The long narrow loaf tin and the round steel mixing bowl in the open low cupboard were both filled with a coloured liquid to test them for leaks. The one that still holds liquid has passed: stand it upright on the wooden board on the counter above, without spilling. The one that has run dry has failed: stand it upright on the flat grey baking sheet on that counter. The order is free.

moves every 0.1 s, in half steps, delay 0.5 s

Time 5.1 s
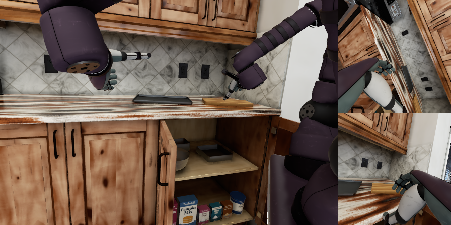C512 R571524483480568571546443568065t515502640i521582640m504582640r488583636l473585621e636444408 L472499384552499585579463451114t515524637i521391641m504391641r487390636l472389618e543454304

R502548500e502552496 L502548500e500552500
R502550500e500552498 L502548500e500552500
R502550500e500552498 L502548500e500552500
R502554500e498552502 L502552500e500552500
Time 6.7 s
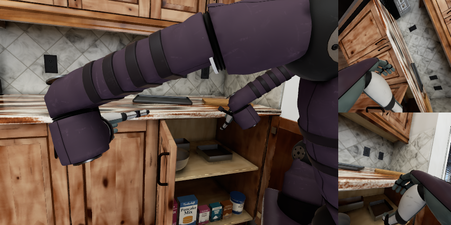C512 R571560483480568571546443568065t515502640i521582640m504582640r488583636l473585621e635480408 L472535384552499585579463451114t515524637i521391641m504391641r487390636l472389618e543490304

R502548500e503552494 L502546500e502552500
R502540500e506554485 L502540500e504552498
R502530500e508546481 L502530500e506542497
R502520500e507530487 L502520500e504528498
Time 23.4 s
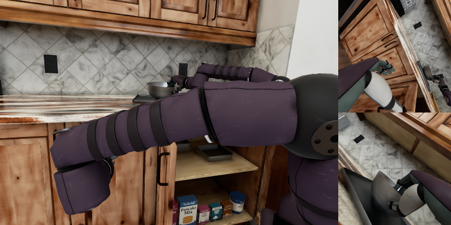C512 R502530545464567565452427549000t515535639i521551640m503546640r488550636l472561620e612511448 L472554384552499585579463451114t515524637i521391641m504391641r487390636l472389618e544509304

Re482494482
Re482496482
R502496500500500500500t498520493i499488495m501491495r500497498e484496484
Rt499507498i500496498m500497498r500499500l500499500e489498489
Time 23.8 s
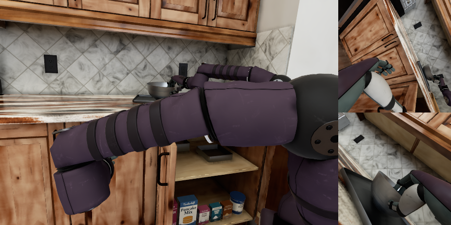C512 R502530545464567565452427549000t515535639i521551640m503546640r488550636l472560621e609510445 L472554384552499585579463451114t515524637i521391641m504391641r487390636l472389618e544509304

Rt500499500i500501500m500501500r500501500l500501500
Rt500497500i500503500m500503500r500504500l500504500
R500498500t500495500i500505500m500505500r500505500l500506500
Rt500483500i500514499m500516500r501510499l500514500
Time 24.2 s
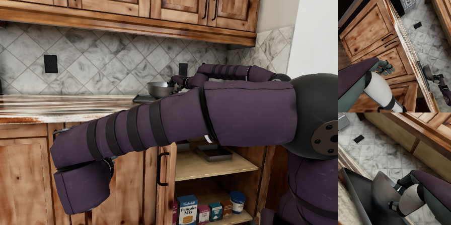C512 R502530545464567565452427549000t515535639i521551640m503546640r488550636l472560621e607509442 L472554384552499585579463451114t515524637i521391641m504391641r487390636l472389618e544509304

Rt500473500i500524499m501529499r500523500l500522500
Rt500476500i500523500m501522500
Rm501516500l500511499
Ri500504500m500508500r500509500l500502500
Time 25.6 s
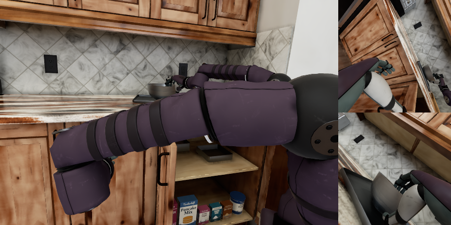C512 R502530545464567565452427549064t515502639i521582640m504582641r488583636l472585621e606509441 L472554384552499585579463451114t515524637i521391641m504391641r487390636l472389618e544509304

R528442466502490504500
R545446442503484506500
R559460424503480508500
R571478407503476508500
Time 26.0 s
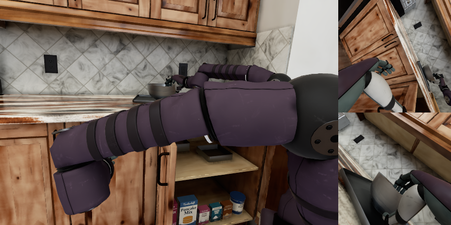C512 R502529545464567565452427548064t515502639i521582640m504582641r488583636l472585621e608509442 L472554384552499585579463451114t515524637i521391641m504391641r487390636l472389618e544509304

R576494396503474508500
R578510392503474506500
R575522388501474506500e642524489
R571530387498476502500
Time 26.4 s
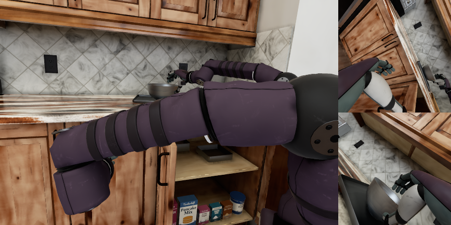C512 R507520539459565564451425544064t515502639i521582640m504582641r488583636l472585621e621506440 L472554384552499585579463451114t515524637i521391641m504391641r487390636l472389618e544509304

R567534385496480500500
R563540386494482497500
R557544384493484495500
R553548385493488493500
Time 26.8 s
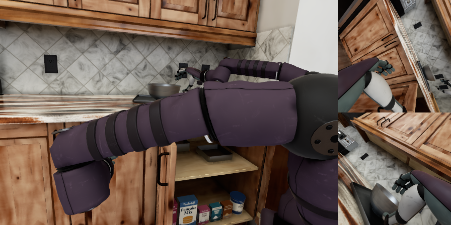C512 R519518522447561558448422535064t515502639i521582640m504582641r488583636l472585621e645507437 L472554384552499585579463451114t515524637i521391641m504391641r487390636l472389618e544509304

R547552384493492491500
R541556384493496491500
R535560389491502491500
R525562404493508493500
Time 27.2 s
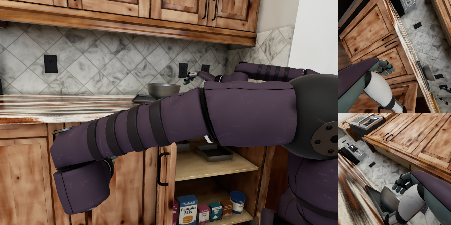C512 R530524502440562551445422529064t515502639i521582640m504582641r488583636l472585621e665514435 L472554384552499585579463451114t515524637i521391641m504391641r487390636l472389618e544510304

R517560421495512495500
R508552449498514496500
R504540469500512500500
R503524488500508500500
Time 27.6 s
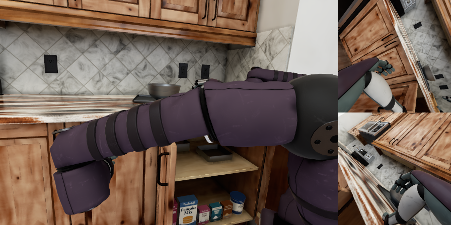C512 R538533482440566546440425530064t515502639i521582640m504582641r488583636l472585621e677520431 L472554384552499585579463451114t515524637i521391641m504391641r487390636l472389618e544510304

hold
hold
hold
hold
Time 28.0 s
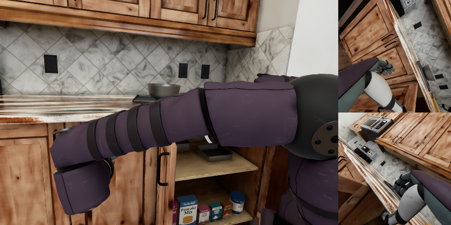C512 R541543470445569548441428536064t515502639i521582640m504582641r488583636l472585621e678519427 L472554384552499585579463451114t515524637i521391641m504391641r487390636l472389618e544510304

R500502500e499504506 L502502500
R500510500e499514506 L502510500e500512500
R502524498e501526506 L502524500e500526500
R502540498e500540502 L500540500e498540500
R502554498e500548500 L500554500e496550500
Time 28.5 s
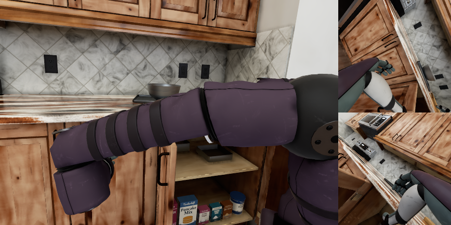C512 R541545469446569549442428537064t515502639i521582640m504582641r488583636l472585621e678519427 L472554384552499585579463451114t515524637i521391641m504391641r487390636l472389618e544510304

R500562500e498552500 L500562498e496554502
R500560500e498552500 L502560498e498554500
R502554500e500552500 L502554498e500552500
R502550498e500552500 L502550500e500552500
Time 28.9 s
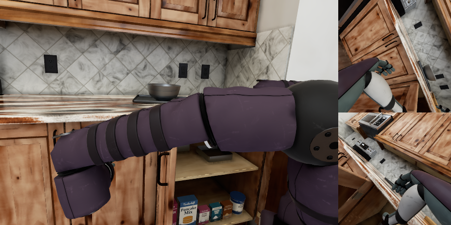C512 R541549469446569549442428537064t515502639i521582640m504582641r488583636l472585621e678522428 L472558384552499585579463451114t515524637i521391641m504391641r487390636l472389618e543513304

R502550500e500552500 L502550500e500552500
R502550500e500552500 L502550500e500552500
R502550500e500552500 L502550500e500552500
R502550498e500552500 L500548500e500552500
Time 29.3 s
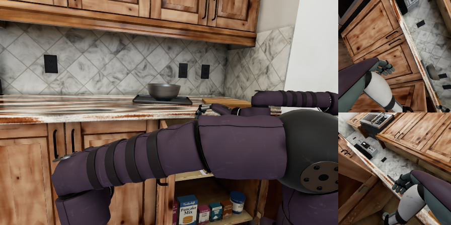C512 R541560469446569549442428537064t515502639i521582640m504582641r488583636l472585621e677531428 L472569384552499585579463451114t515524637i521391641m504391641r487390636l472389618e543522304

R500550498e500552500 L500550500e500552500
R500550500e500552500 L500550500e500552500
R500548500e500552500 L502550498e502552500
R502548500e500552500 L502548498e502552500
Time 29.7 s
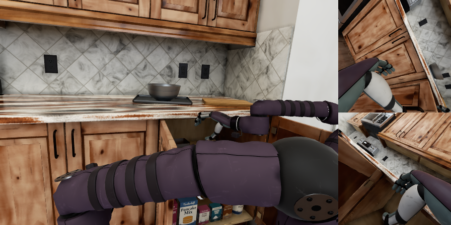C512 R541569469446569549442428537064t515502639i521582640m504582641r488583636l472585621e677540428 L472578384552499585579463451114t515524637i521391641m504391641r487390636l472389618e543531304

R502542500e502552500 L502542500e504550500
R502532500e502546500 L502530500e506542497
hold
hold
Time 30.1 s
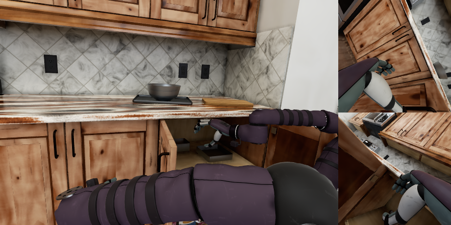C512 R541577469446569549442428537064t515502639i521582640m504582641r488583636l472585621e677549428 L472587384552499585579463451114t515524637i521391641m504391641r487390636l472389618e543540304

L500500500
hold
hold
hold
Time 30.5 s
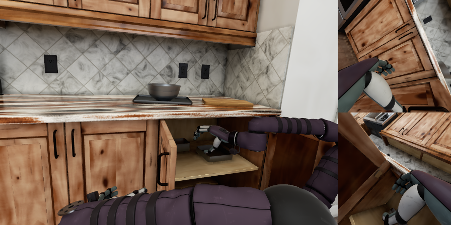C512 R541584469446569549442428537064t515502639i521582640m504582641r488583636l472585621e677557428 L472593384552499585579463451114t515524637i521391641m504391641r487390636l472389618e544548304

R497508508500502502500
R492520519502504504500
R486540538502506504500
R480556553505506505500
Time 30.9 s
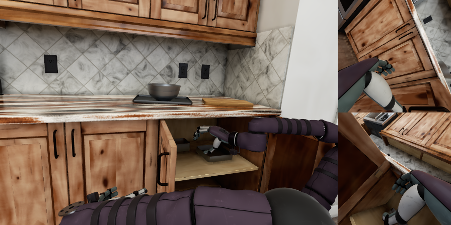C512 R541584469446569549442428537064t515502639i521582640m504582641r488583636l472585621e678557428 L472593384552499585579463451114t515524637i521391641m504391641r487390636l472389618e543548304

R476572571505506507500
R471580582505506509500
R472584588505504507500
R476586589505502507500e412474541
R481584593505498507500e408476535
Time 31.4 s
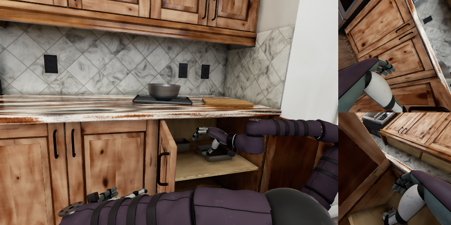C512 R540588473446567551444427538064t515502639i521582640m504582641r488583636l472585621e673555429 L472593384552499585579463451114t515524637i521391641m504391641r487390636l472389618e543548304

R483584597503496506500
R488580602502494504500
R492576606500492504500
R499572609500488502500
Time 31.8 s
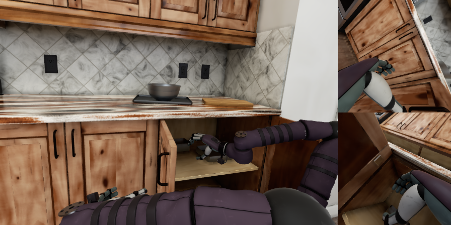C512 R535602487445564554448423537064t515502639i521582640m504582641r488583636l472585621e660550435 L472593384552499585579463451114t515524637i521391641m504391641r487390636l472389618e543548304

R501568611498486500500
R505564612496482497500
R508560616493482495500
R510552620493484493500
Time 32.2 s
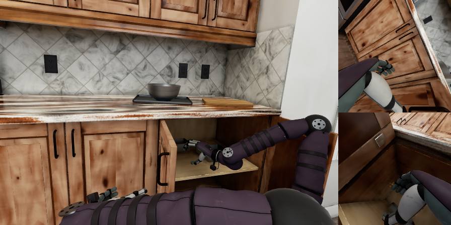C512 R531616504442561553449421535064t515502639i521582640m504582641r488583636l472585621e640545439 L472593384552499585579463451114t515524637i521391641m504391641r487390636l472389618e544548304

R506544622491488491500
R503530625491496489500
R497518627488506487500e435552548
R489502626488518487500e440546535
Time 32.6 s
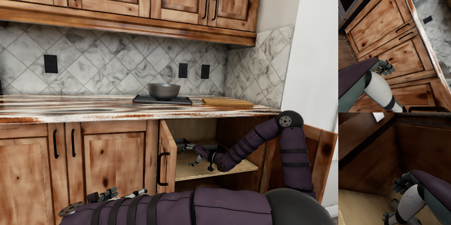C512 R531628523438563547445422531064t515502639i521582640m504582641r488583636l472585621e614546443 L472593384552499585579463451114t515524637i521391641m504391641r487390636l472389618e544548304

R478490623488528487500
R472480616491538489500
R467476609491542489500
R464472601493544491500
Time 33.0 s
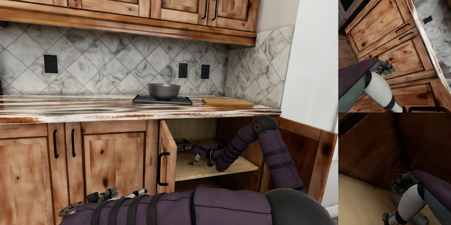C512 R532636544439569539439428532064t515502639i521582640m504582641r488583636l472585621e600556453 L472593384552499585579463451114t515524637i521391641m504391641r487390636l472389618e544548304

R461472595493544493500
R460474589493540495500
R461478581494534497500
R470484566498524498500
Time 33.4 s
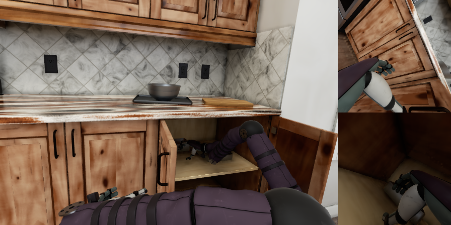C512 R529636566452577542440436547064t515502639i521582640m504582641r488583636l472585621e590563457 L472593384552499585579463451114t515524637i521391641m504391641r487390636l472389618e544548304

R477488547500514498500
R487492526
hold
hold
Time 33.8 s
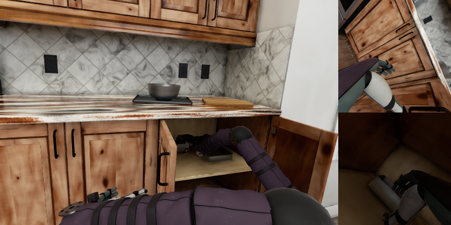C512 R525633581465581548449441562064t515502639i521582640m504582641r488583636l472585621e582569458 L472593384552499585579463451114t515524637i521391641m504391641r487390636l472389618e544548304

hold
hold
hold
hold
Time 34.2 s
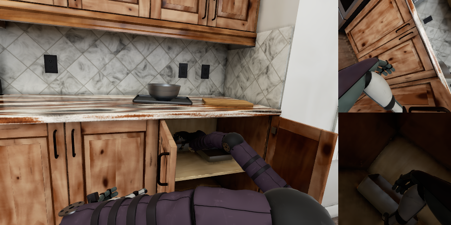C512 R520632591471582549454443568064t515502639i521582640m504582641r488583636l472585621e577578462 L472593384552499585579463451114t515524637i521391641m504391641r487390636l472389618e544548304

R499500506t500504500i500495500m500495500r499495500l500496500
R494506515500502502500
R489518525i500495500m500495500r500495499l500496500
R487528530t500502500i500495500m500495500r500494499l500495500
R489536527t500502500i500495500m500495500r500495500
R492540517t500503500i500495500m500495500r500495500l500495500
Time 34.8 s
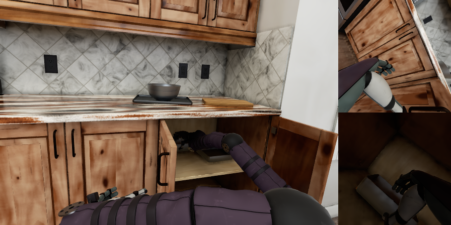C512 R520631591471582550455443568064t515502639i521581640m504581641r488583636l472585621e577578462 L472593384552499585579463451114t515524637i521391641m504391641r487390636l472389618e544548304

R495536509t500504500i500495500m500495500r500495500l500495500
R498528502t500504500i500496500m500495500r500495500l500495500
R502516502500500500500t500504500i500496500m500495500r500495500l500495500
R502506500t499504500i500496500m500495500r500495500l500495500
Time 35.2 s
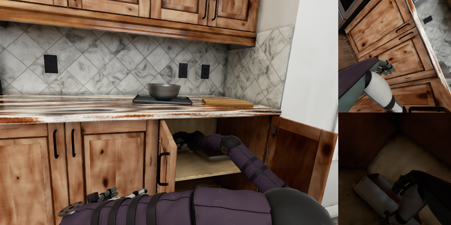C512 R518635595471582550456442569052t515507639i521574640m504574641r487574636l472578621e576585467 L472593384552499585579463451114t515524637i521391641m504391641r487390636l472389618e544548304

Rt499504500i500496500m500495500r500495500l500495500
Rt500505500i500496500m500495500r500495500l500495500
Rt500505500i500496500m500495500r500495500l500494500
Rt500505500i500496500m500495500r500495500l500494500
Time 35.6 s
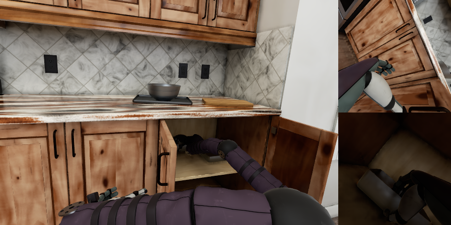C512 R517641597471582550456442569041t516511639i521568640m504567640r487568636l472572621e574589468 L472593384552499585579463451114t515524637i521391641m504391641r487390636l472389618e544548304

Rt500505500i500496500m500495500r500495500l500494500
Rt500505500i500496500m500495500r500495500l500494500
Rt500505500i500496500m500495500r500495500l500494500
Rt500501500i500495500m500495500r500495500l500494500
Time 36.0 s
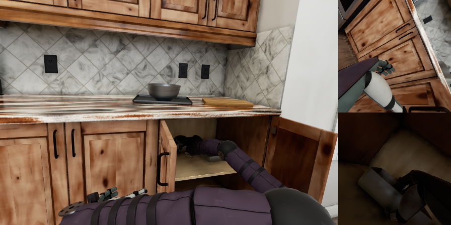C512 R518642597471582550456442569030t515517639i521563640m504561641r487561636l472565621e574589468 L472593384552499585579463451114t515524637i521391641m504391641r487390636l472389618e544548304

Rt500499500i500495500m500495500r500495500l500494500
Ri500495500m500495500r500495500l500495500
Ri500495500m500496500r500496500
Ri500495500m500497500r500497500
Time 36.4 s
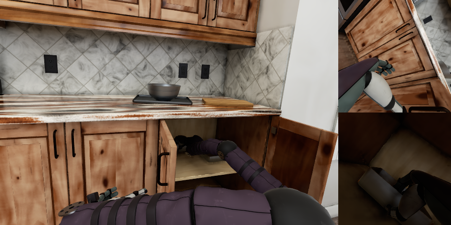C512 R518642597471582550456443569018t515522640i521557640m504554641r487555636l472557621e574589468 L472593384552499585579463451114t515524637i521391641m504391641r487390636l472389618e544548304

Rt500503500i500498500m500499500
Rt501511498i500497498m500498498
Rt500507500i500498500m500500499
Rt500508498i500497499m500498499r500496500l500495500
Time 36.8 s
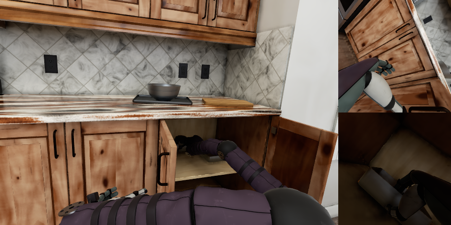C512 R517642597471582550456443569012t515522640i521551641m504548641r487548636l472550621e574589468 L472593384552499585579463451114t515524637i521391641m504391641r487390636l472389618e544548304

Ri499496498
Rt500508498i499494498m500497500
R503496496500498500500t500509499i499494498
R507494491500496500500t500510498i499493497m500498499
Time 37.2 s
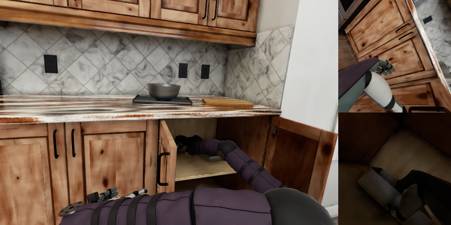C512 R518642597471582550456443569004t516526639i521547640m504545639r487546636l472549621e574589468 L472593384552499585579463451114t515524637i521391641m504391641r487390636l472389618e544548304

R512494486500492500500t500512498i499492497m500497499
R518492480502488500500t500513497i499491496m500496499l501498499e518472496
R523490473502484502500i499490496
R526488467500482502500t500514496i499489495m500496498
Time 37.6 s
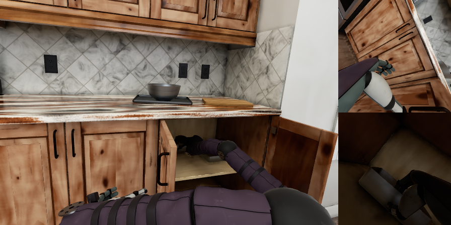C512 R517642597471582550456443569002t515528639i521546640m504543640r487542636l472546622e574589468 L472593384552499585579463451114t515524637i521391641m504391641r487390636l472389618e544548304

R528486462500478502500t500516495l500499499
R530488460500476502500t501517495
R531488458502474502500t501519495i498489495
R535490456502472502500t501519494m501496497l500498499
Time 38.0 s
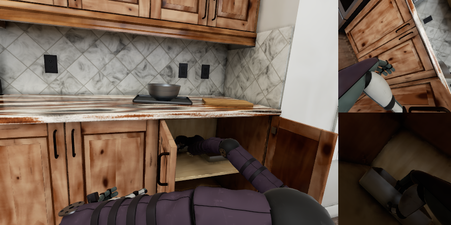C512 R519642595469582548452443567001t516529640i521546641m504542640r487542636l472545621e578584468 L472593384552499585579463451114t515524637i521391641m504391641r487390636l472389618e544548304

R535490456502472502500t501520494i498488494
R535492458500472502500t501521493
R535494458500472502500
R535494458500472502500t501523492i498486493m500495497
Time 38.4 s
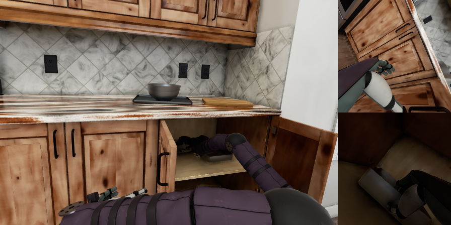C512 R523641589464582544445443561000t516528640i521545640m504542640r487542636l472546621e584578468 L472593384552499585579463451114t515524637i521391641m504391641r487390636l472389618e544548304

R535492458500472502500
R535492460500472500500t501524492i499485492m501494496
R535494460500472500500
R536494462502472502500t500525491i498484492m501493496
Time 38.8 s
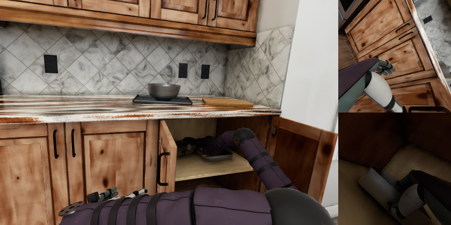C512 R529641581457582537435443551000t516529639i520545641m504542640r487542636l472545621e595571468 L472593384552499585579463451114t515524637i521391641m504391641r487390636l472389618e544548304

R536494462502472502500t499526491
R536494463502472502500t499527490i497484491l501497499
R536494462500472502500t500528490i499482490m500492495
R536494462500474502500t501529489
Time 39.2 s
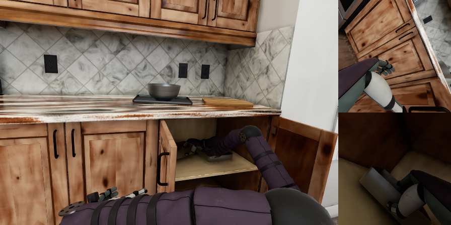C512 R535641573451582529428443539000t517530639i522545640m504542640r487542636l472545621e601569469 L472593384552499585579463451114t515524637i521391641m504391641r487390636l472389618e544548304

R534494462500474502500i501481489m500491494l500499500
R532494464500472502500
R530494464500472502500t498529489i497482490
R530496466500474502500
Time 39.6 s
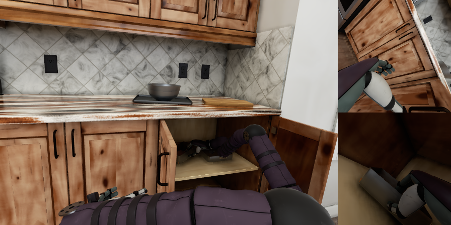C512 R540641566447582521422443526000t516530639i516545640m505542640r487542636l472545621e605568470 L472593384552499585579463451114t515524637i521391641m504391641r487390636l472389618e544548304

R528498468500476502500
R527500471500478502500
R523502473500482502500
R517502478500484502500
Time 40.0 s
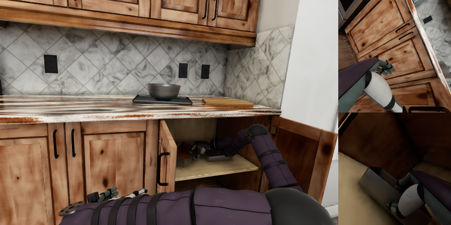C512 R545641560445582514419443516000t518530639i521545640m503541640r487542636l472545621e608568470 L472593384552499585579463451114t515524637i521391641m504391641r487390636l472389618e544548304

R514500484500488502500
R511500489500490502500
Rt497528489i498481489l500499499
hold
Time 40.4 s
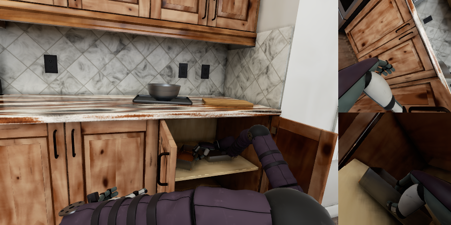C512 R550641554443582504418443502000t517530639i520545641m503541640r487542636l472545621e610569472 L472593384552499585579463451114t515524637i521391641m504391641r487390636l472389618e544548304

R502496496
hold
Rt496528489i498480489m502491494
hold
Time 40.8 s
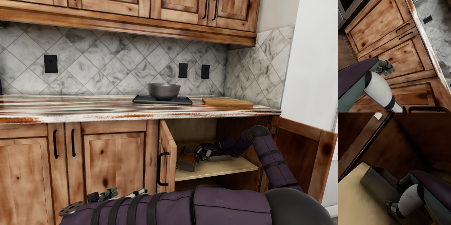C512 R553642551443582500418443497000t517531639i520545641m503541640r487542636l472544621e611570473 L472593384552499585579463451114t515524637i521391641m504391641r487390636l472389618e544548304

hold
hold
Rt495528489m503491494
hold
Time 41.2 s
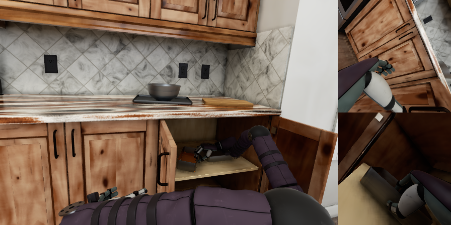C512 R553642551443582500418443497000t517531639i520545641m502541640r487542636l472544620e611570473 L472593384552499585579463451114t515524637i521391641m504391641r487390636l472389618e544548304

hold
hold
R500498500t497525491i498482490m502491494
Rt497512497i499492496m501496498l500499500
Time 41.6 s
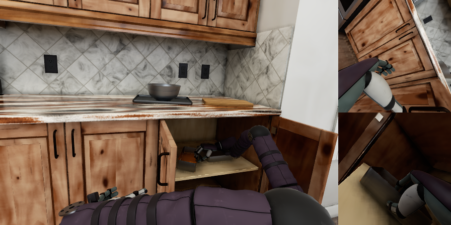C512 R553642550443582500418443497000t517531639i520545641m502541640r487542636l472544620e611570473 L472593384552499585579463451114t515524637i521391641m504391641r487390636l472389618e544548304

Rt500499500i501500500m499500500l500501500
Rt500497500i501502500m499502500r500503500l500503500
Rt500496500i500504500m499504500r500505500l499506500
Rt498488500i500515499m500517500r499517501l500515500
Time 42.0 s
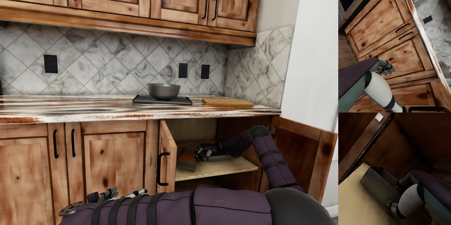C512 R553642550443582500418443497000t517531639i520545641m503541640r487542636l472544620e611570473 L472593384552499585579463451114t515524637i521391641m504391641r487390636l472389618e544548304

Rt498474499i500526499m500531501r500528500l500526500
Rt498476500i500523500m501532500r500531500l501528501
Rt499486500i500519500m501519500r501520499
Rt501497500m501509499r501510500l501512499
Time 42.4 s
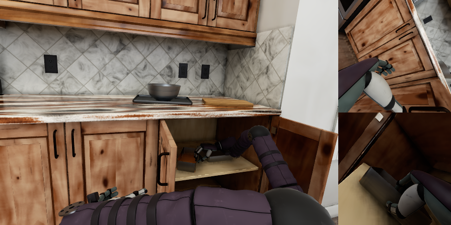C512 R553642551443582500418443496003t518528639i520548641m503543640r487544636l472547621e611570473 L472593384552499585579463451114t515524637i521391641m504391641r487390636l472389618e544548304

Rt499498500m501503500
Rt499497500r500502500
hold
Rt499496500
